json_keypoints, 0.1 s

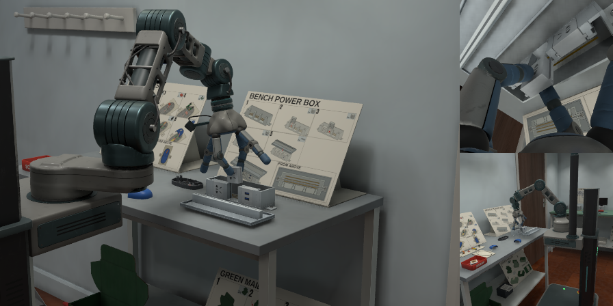R 534 -134 97, -2 -26 -97, 100 -7 0, 17, tips 0 -18 158, 116 0 145, 0 18 158, -116 0 145. Base. Camera -899 -1204 523, 78 59 -21, 60 -80 0
{"arm": {"points": [536.0, -103.6, 213.0, 515.7, -132.9, 97.0, 552.3, -135.7, 97.1], "thumb": [0.0, -18.0, 157.7], "index": [115.8, 0.0, 145.0], "middle": [0.0, 17.7, 158.0], "ring": [-116.2, 0.0, 144.7]}, "base": [0.0, 0.0, 0.000]}

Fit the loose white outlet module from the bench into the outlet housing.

{"arm": {"points": [536.4, -102.2, 208.9, 523.1, -132.1, 92.9, 545.3, -133.7, 93.0], "thumb": [0.0, -15.7, 156.7], "index": [115.7, 0.0, 145.1], "middle": [0.0, 13.0, 155.9], "ring": [-116.7, 0.0, 144.1]}}
